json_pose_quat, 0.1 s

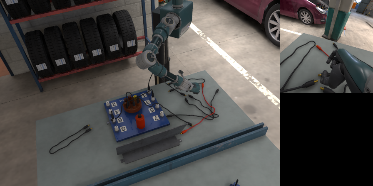R 296 -216 41, -32 27 -91, 65 76 -1, 13, tips 17 27 107, 18 67 108, 6 43 74, -10 40 66, -22 39 60. Base. Camera 865 -1443 1283, -48 55 -68, 80 59 -9
{"arm": {"position": [0.296, -0.216, 0.041], "rotation": [0.203, -0.337, -0.917, -0.072], "gripper": 0.013, "thumb": [0.017, 0.027, 0.107], "index": [0.018, 0.067, 0.108], "middle": [0.006, 0.043, 0.074], "ring": [-0.010, 0.040, 0.066], "little": [-0.022, 0.039, 0.060]}, "base": [0.000, 0.000, 0.000]}

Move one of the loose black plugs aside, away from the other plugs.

{"arm": {"position": [0.290, -0.257, 0.030], "rotation": [0.213, -0.328, -0.917, -0.074], "thumb": [0.018, 0.027, 0.107], "little": [-0.021, 0.039, 0.060]}}
